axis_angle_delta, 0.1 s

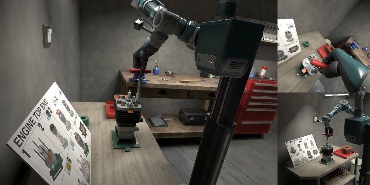R 407 19 1138, 1 9 -100, 36 -93 -8, 1, tips 16 37 124, 20 49 123, 3 57 125, -13 57 121, -28 69 110. Base. Camera 574 645 1265, -26 -92 -30, -97 23 12

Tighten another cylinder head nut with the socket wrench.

position: 0.0 -0.1 0.1; rotation: -0.33 -0.20 0.92 1.1; gripper: 0.0; thumb: -0.1 0.8 -0.2; index: 0.0 -0.6 -0.3; middle: 0.0 -0.4 -0.2; ring: 0.0 0.0 0.0; little: 0.0 0.0 0.0
base: 0.0 0.0 0.0
